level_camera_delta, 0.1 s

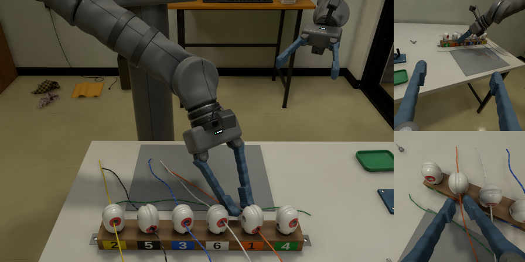R 76 469 432, 35 77 -54, -84 0 -54, 16. L 276 359 795, -46 27 -84, -88 0 48, 124. Camera 520, 0 57 82, 100 0 0

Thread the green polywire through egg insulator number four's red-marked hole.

R499499501 L500500500
